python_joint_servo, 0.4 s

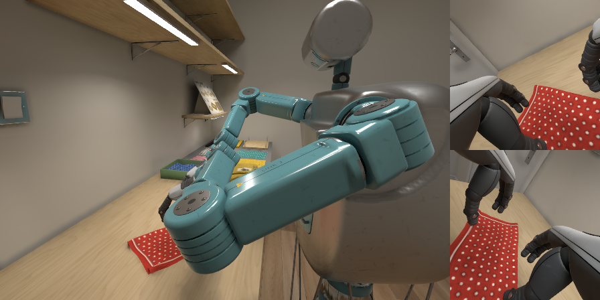R joints 114 33 -127 118 42 -40 89, 479 -69 885, -3 12 -99, 89 45 3, 60, tips 15 9 125, 21 84 125, 4 84 125. L joints 72 25 -81 118 26 -103 106, 484 64 886, 9 -13 -99, -93 -37 -4, 60, tips 15 -9 124, 21 -84 125, 4 -84 125. Torso joints 269. Base. Camera 252 619 1220, 19 -96 -22, -98 -19 1
right.servo_j([1.983, 0.572, -2.210, 2.068, 0.727, -0.699, 1.558])
right.gripper.move(0.060)
right.move_thumb(0.015, 0.009, 0.125)
right.move_index(0.021, 0.084, 0.125)
right.move_middle(0.004, 0.084, 0.125)
left.servo_j([1.260, 0.434, -1.418, 2.054, 0.459, -1.793, 1.850])
left.gripper.move(0.060)
left.move_thumb(0.015, -0.009, 0.124)
left.move_index(0.021, -0.084, 0.125)
left.move_middle(0.004, -0.084, 0.125)
torso.move(0.269)
base.move(0.000, 0.000, 0.000)

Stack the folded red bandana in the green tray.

right.servo_j([1.987, 0.477, -2.269, 1.804, 1.099, -0.363, 1.037])
left.servo_j([1.217, 0.294, -1.432, 2.003, 0.413, -1.958, 2.006])
